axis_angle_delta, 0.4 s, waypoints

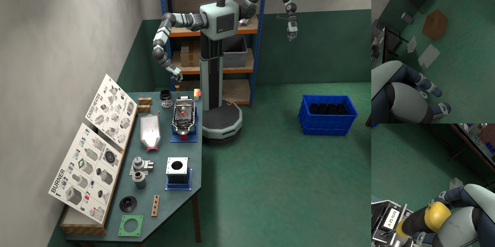R 485 -529 1108, -8 0 -100, 69 72 -6, 24, tips 12 19 104, 20 57 105, 5 54 104, -8 36 47. L 454 329 1151, -1 1 -100, -95 30 1, 5, tips 13 -26 104, 13 -52 106, 5 -36 63, -9 -34 56. Base. Camera 1854 -951 2060, -70 23 -68, 38 92 -7

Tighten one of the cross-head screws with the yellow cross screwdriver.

right position: -0.8 -0.3 -0.2; rotation: 0.01 0.00 -1.00 54.1; gripper: 0.9; thumb: 0.3 2.3 -0.7; index: -0.2 -1.4 -0.4; middle: 0.0 -1.0 -0.5; ring: 0.0 0.0 0.0
left position: -0.1 0.0 0.0; gripper: 0.5; thumb: 0.0 0.1 0.1; index: 0.0 0.0 0.0; middle: 0.0 0.0 0.0; ring: 0.0 0.0 0.0
base: 0.0 0.0 0.0
